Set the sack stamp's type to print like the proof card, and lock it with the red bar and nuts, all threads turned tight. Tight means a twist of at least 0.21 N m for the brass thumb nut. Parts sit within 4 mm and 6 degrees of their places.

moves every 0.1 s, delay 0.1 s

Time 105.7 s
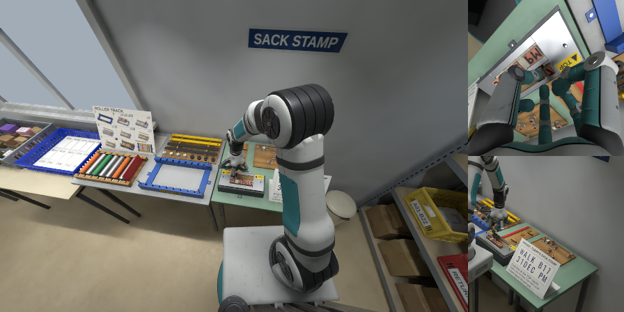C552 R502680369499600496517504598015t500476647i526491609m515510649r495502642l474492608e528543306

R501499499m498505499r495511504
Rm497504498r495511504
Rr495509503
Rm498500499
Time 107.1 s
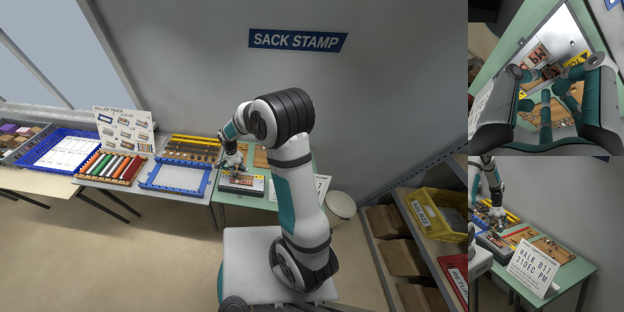C552 R503681367519597488526507596025t500474646i526491609m511515646r489514647l474492608e523547309

R502503497497503492500
R501505499
R501507499
R501509499
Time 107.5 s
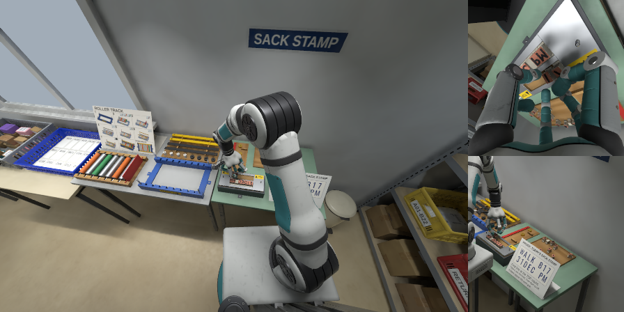C552 R504683366527595483530508595025t500474646i526491609m511515646r489514647l474492608e519551313

R501508499
R501506499
hold
R501500499
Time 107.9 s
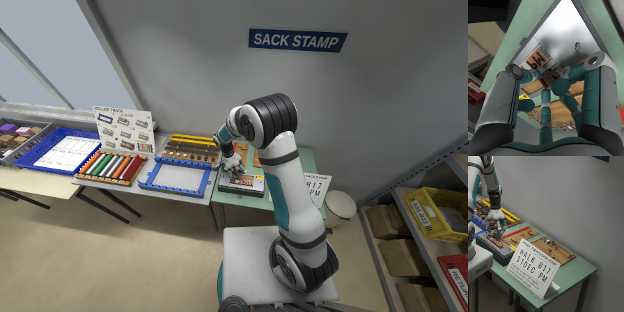C552 R504687366527595483530508595025t500474646i526491609m511515646r489514647l474492608e519553314

Rt500498501
hold
Rt500502501m496495500r504495500
Rt500506501
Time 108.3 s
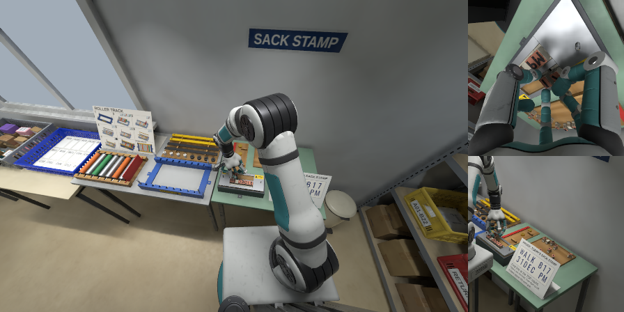C552 R504687366527595483530508595025t500474646i526491609m511514647r489514647l474492608e518553314

Rt500509501
Rt500503500m496494499r504495498
Rt500502498m494491497r506493496
Rt500500496m493489495r508490494
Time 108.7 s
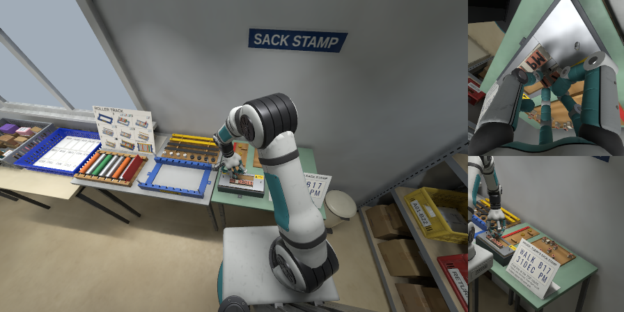C552 R504686366527595484530508595018t500478648i526491609m508512648r491512648l474492608e518553314

Rt500501494m493488493r509489493
Rt500503494m494490493r509490492
Rt500504496m497494495r507494494
Rt500504501m499498497r502501499
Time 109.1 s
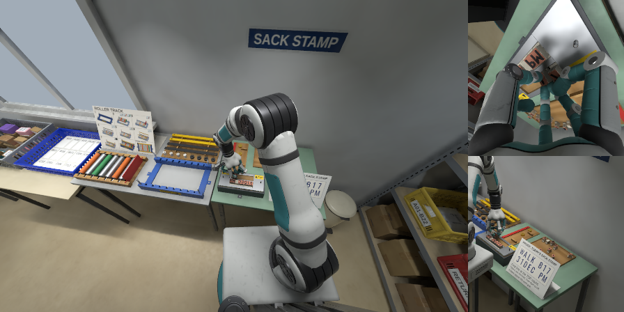C552 R504686367527595484530507595011t500477643i526491609m506507646r494505645l474492608e518552314

Rt500505504m500500498r500504502
Rt500508503m500501498r499504502
Rt500505503m500501499
Rt500499504m499500500r499503502
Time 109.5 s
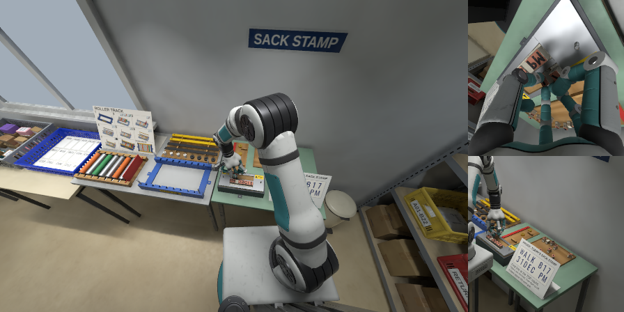C552 R504686366527595484530508595012t500482646i526491609m507510646r494508646l474492608e519552314

R502500499t500493503m499499501r498502501
R502498499t500491498r500499499
R502495499t500488498
R501490499t500488497m500499500
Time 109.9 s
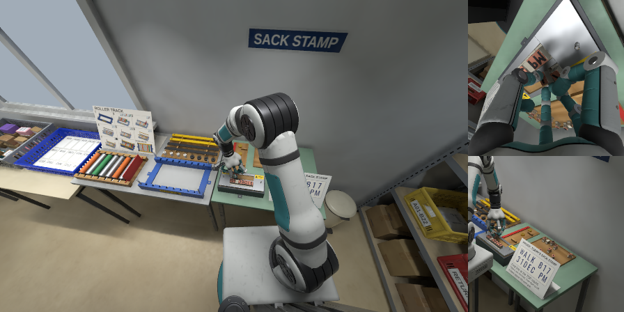C552 R504685366527595483530508595016t500477647i526491609m507510647r492511647l474492608e519552314

R501489499t500499499
R501493499t500505500
Rt500507501
hold
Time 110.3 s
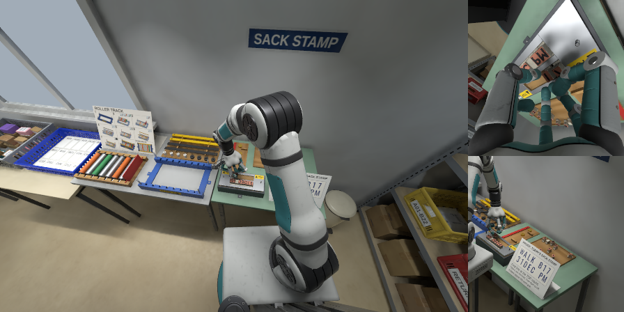C552 R504682366527595484530508595018t500474646i526491609m508510647r493510646l474492608e520550312

Rt500498500m503505500r497505500
hold
hold
hold
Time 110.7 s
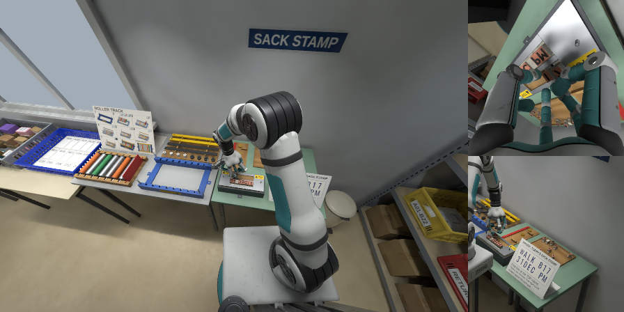C552 R504682366527595483530508595024t500474647i526491609m510513646r490514646l474492608e520550312

hold
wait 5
R502499499502497505500
R502499499504495509500
R503498498505494511500
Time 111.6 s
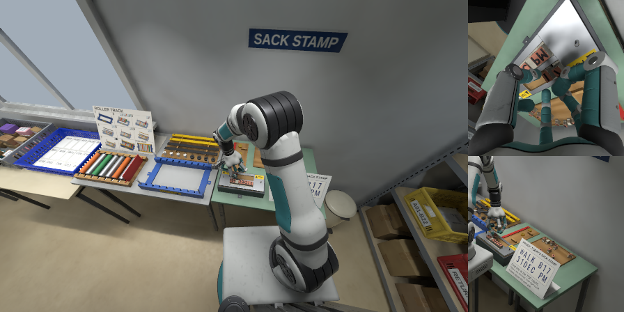C552 R504682366525596485528508596026t500473646i526491609m511515647r490515646l474492608e521550312

R503498499505493511500
R503499499506493511500
R503499499505494511500
R503499499505494511500
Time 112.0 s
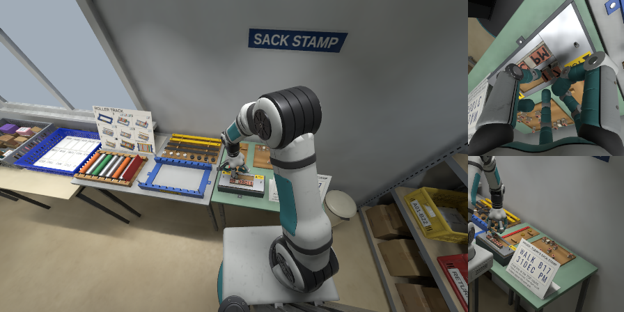C552 R504682367510599494518504598026t500473646i526491609m511515647r490515646l474492608e525545307

R502500500505494511500
R502502499503496507500
R502504499
R501508499
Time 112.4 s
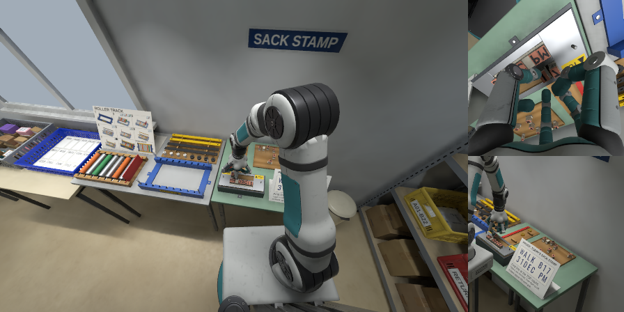C552 R504683367497600501510500600026t500473646i526491609m511515647r490515646l474492608e529542305

R500509499
R501507499
R501505499
R501503499
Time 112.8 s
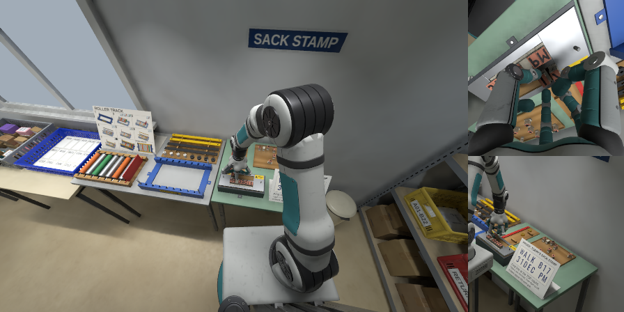C552 R504686367497600500509500600026t500473646i526491609m511515647r490515646l474492608e529544307

hold
hold
Rt500499501
Rt500504501m497495500r503495500
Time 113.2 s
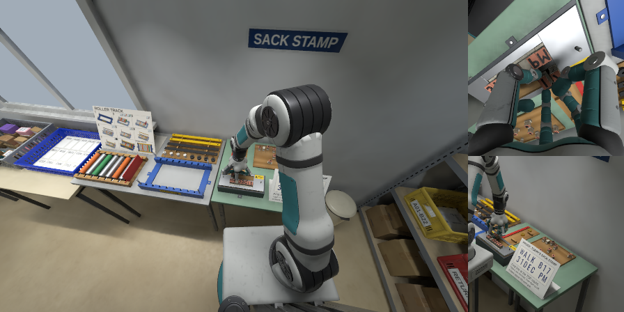C552 R504687367497600500510500600026t500474646i526491609m511515647r490515646l474492608e528544308

Rt500507501
Rt500507500m497496500
Rt500507499m496494498r503496499
Rt500507496m494492497r504493498
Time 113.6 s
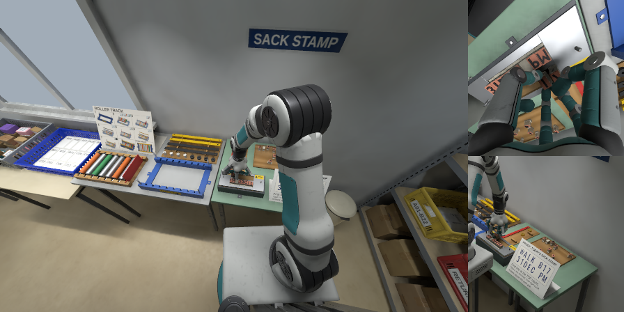C552 R504687367497600500510500600020t500477648i526491609m509513648r491513647l474492608e528544308

Rt500507494m493490495r506491497
Rt500507492m492488493r507489495
Rt500508492m492488491r508489493
Rt500509493m494490493
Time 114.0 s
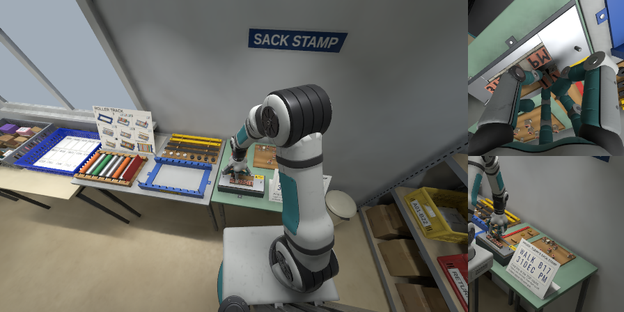C552 R504687367497600500510500600017t500476646i526491609m507510648r492510648l474492608e528544308

hold
hold
R501497498
R501494498
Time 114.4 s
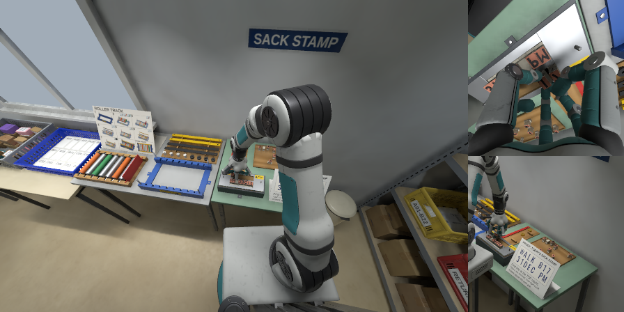C552 R504687367497600501510500600016t500476644i526491609m507509647r493509648l474492608e528544308

R501491498
R501488498
R501486499
R501485499
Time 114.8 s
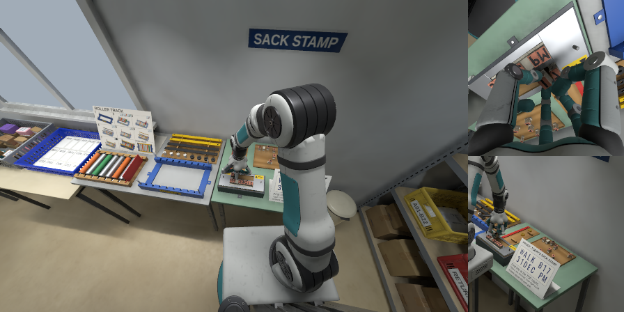C552 R504684367497600500510500600015t500476644i526491609m507509647r493509648l474492608e529543306

R501490499
hold
R501499500
hold
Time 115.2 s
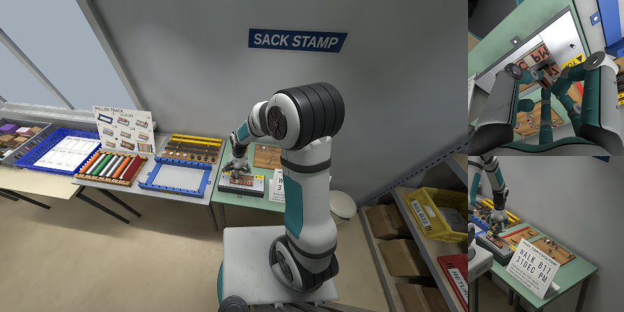C552 R504680367497600500510500600015t500476644i526491609m507509647r493509648l474492608e530541303

R501499500499501500500
R501498501492504503500
R500498504485507505500
R500498505482508507500
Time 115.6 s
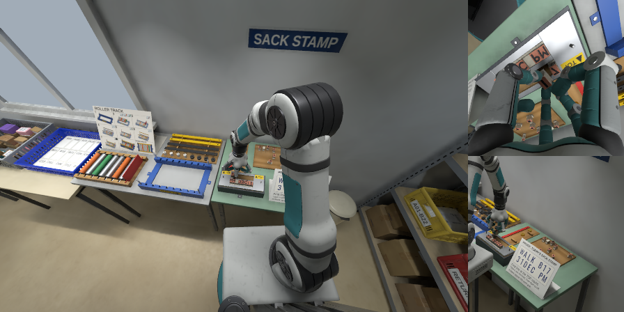C552 R504680367495600496512505599015t500476644i526491609m507509647r493509648l474492608e530542305

R500499504483508507500
R500500502489505504500
R500502500
R500505499
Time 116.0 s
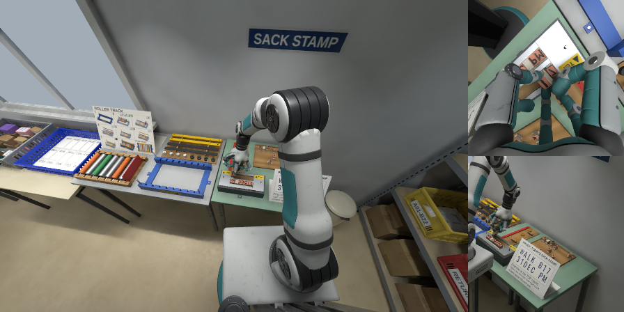C552 R503680368486596474521528594015t500476644i526491609m507509647r493509648l474492608e531548314

R501509499
R500510499
R500510500
R499510499t500506504m501503501r500503499
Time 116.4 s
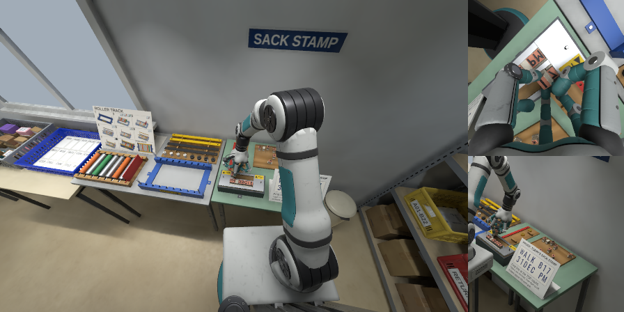C552 R503683368486595474521529593015t500475644i526491609m507508646r493508647l474492608e531550316

R499509499t500511503m504508504
R500507500t500511502m508513507r501504501
R500506500502501500500t500519496m513514509
R500503499505500499500t500517492m513510506r503497499
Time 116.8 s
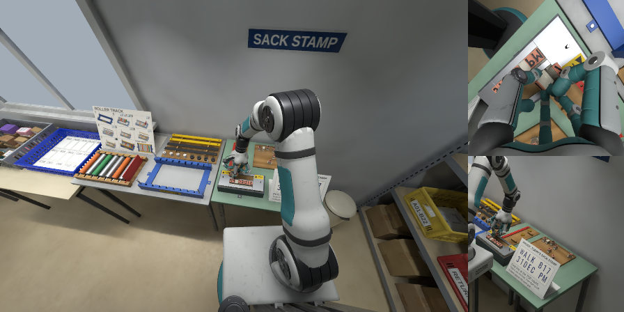C552 R503686369485595474521529593018t500477650i526491609m505512646r491512647l474492608e530552318

R500500496507500499500t500508492m504500501r505492496
R500501497509500499500
R500502496509500499500t500492499m492491496
Rt500488500
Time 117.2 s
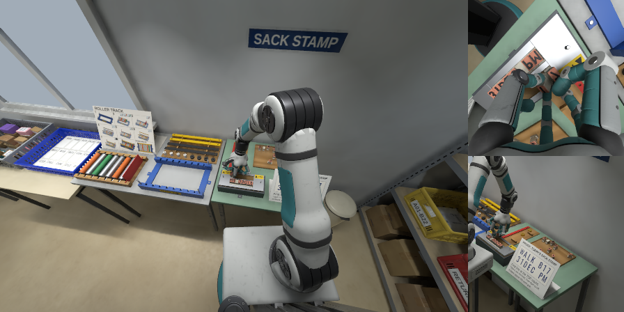C552 R503687368486597481522522595023t500483646i526491609m515518651r491516649l474492608e530549315

Rt500487501
Rm496496497
Rt500501501m498498498
Rt500510501m499499499r501499499
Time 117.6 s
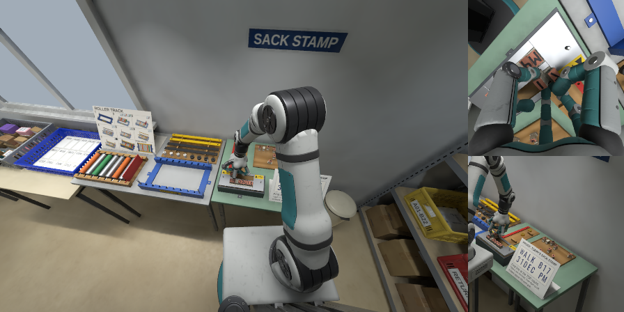C552 R502688368487598487521516596019t500469646i526491609m508510647r495507645l474492608e530548313

Rt500506500m503505500r495508501
Rt500505499
Rt500503497r495507500
Rt500500499r495507501
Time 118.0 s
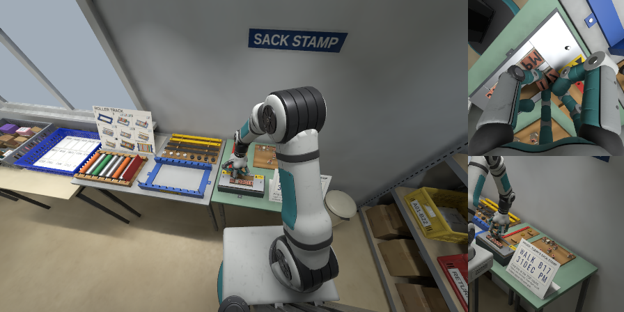C552 R502688368487598487522516596021t500475647i526491609m510513646r491512646l474492608e530548313

Rt500498500r498502501
Rt500497501r500500501
Rr502498500
hold
hold
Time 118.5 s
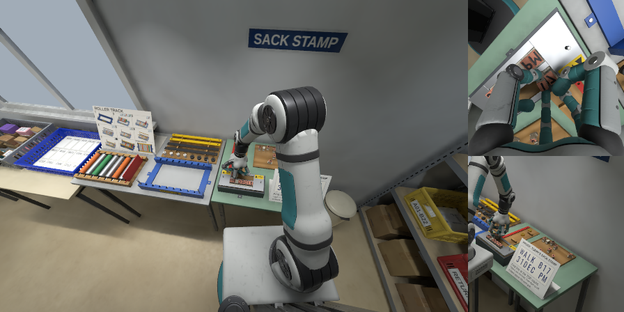C552 R502688368487598487522516596026t500474646i526491609m511515647r489516647l474492608e530548313

hold
R501496499
R501492499
R501489499
R501489499
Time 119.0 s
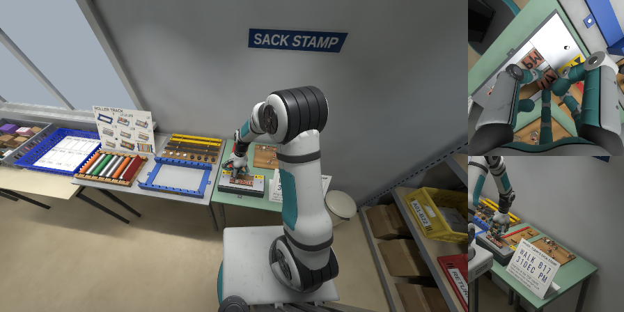C552 R502686368487598487522515596026t500474647i526491609m511515647r489515646l474492608e530547312

R501490499
R501491499
R501494499
hold
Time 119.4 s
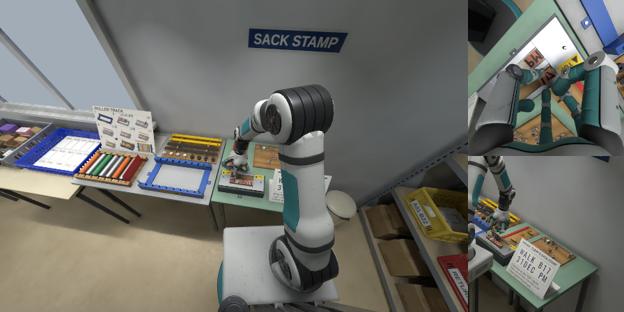C552 R502682368487598487522515596026t500474647i526491609m511515647r489515646l474492608e531545310

hold
R502500499499505497500
R503500499498510494500
R503500499497511493500
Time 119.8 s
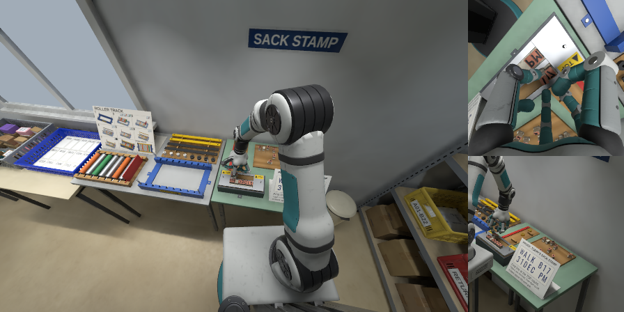C552 R503682368488598487524516596026t500474647i526491609m511515647r489515646l474492608e531545310

R503500500497511493500
R503500500497511492500
R502501499497511493500
R501503499498507496500
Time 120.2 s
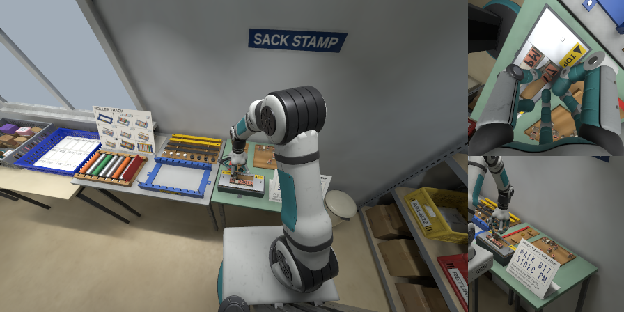C552 R504682368498599483544516588026t500474647i526491609m511515647r489515646l474492608e529547311

R501505499
R501507499
R501508499
R501508499
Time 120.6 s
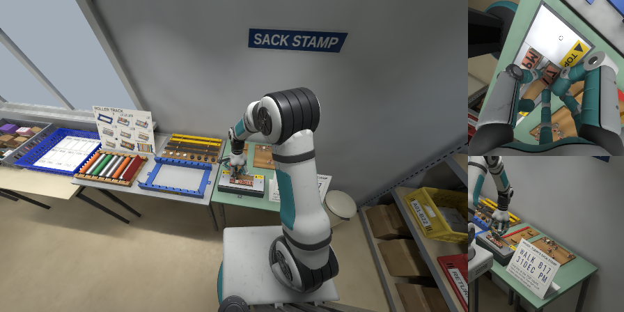C552 R504685368500598482548516586026t500474647i526491609m511515647r489515646l474492608e527548313

R501506499
hold
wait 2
Rt500504500m496495500r503495500
hold
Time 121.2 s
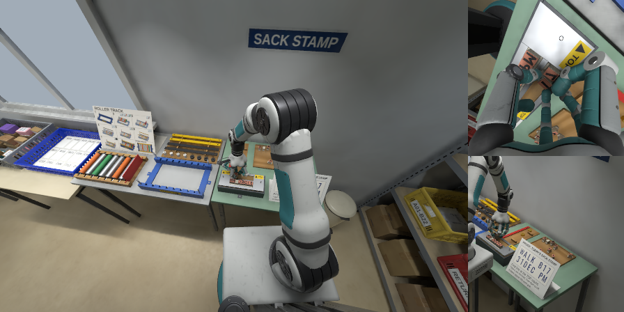C552 R504688368499598482548516586026t500474647i526491609m511515647r489515646l474492608e527550315

hold
Rt500502500m497496499r502497500
Rt500503499m497495498r503495499
Rt500505499m496493497r505493498
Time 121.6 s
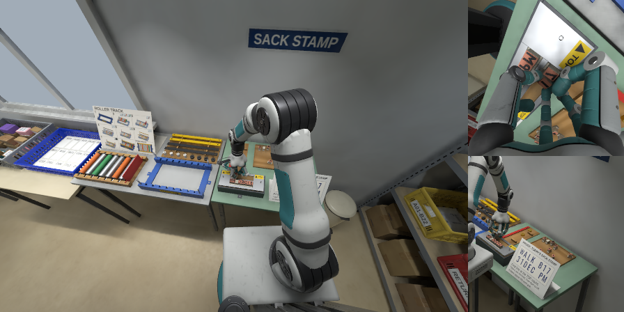C552 R504688368499598482548516586019t500476647i526491609m508511648r492512648l474492608e527550315

Rt500506498m495492495r505492497
Rt500507497m495492494r505492495
R501500499t500509495m495494494r504493495
hold
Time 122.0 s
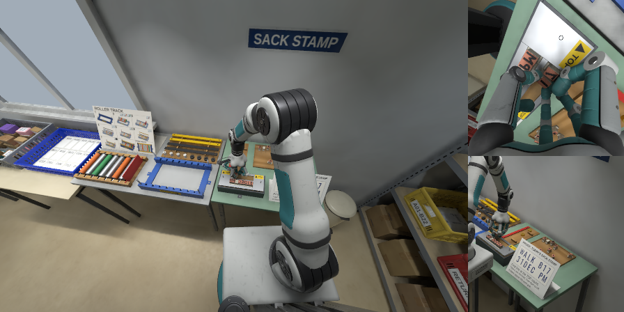C552 R504687368499598482548516586016t500476648i526491609m508509647r493510648l474492608e527550315

hold
hold
R501497499
R501495499
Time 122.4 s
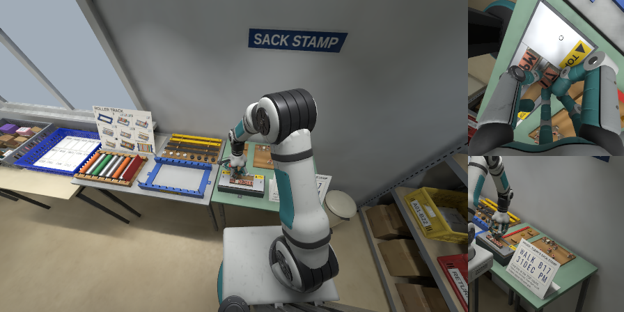C552 R504688368500598482548516586016t500476647i526491609m507510646r493510647l474492608e527550315

R501491499
R501488499
R501485499
R501485499
